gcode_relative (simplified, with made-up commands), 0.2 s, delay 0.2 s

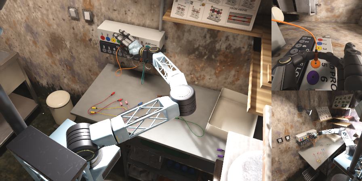R 796 292 354, 10 99 -14, -1 14 99, 4, tips 0 -17 156, 30 101 174, 0 11 159, -30 94 176. Base. Camera -249 -486 1239, 59 37 -72, 52 -85 -2

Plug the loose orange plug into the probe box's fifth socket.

G91 G1 X4.1 Y2.1 Z0.1 A0.0 B0.0 C0.0 S0.0
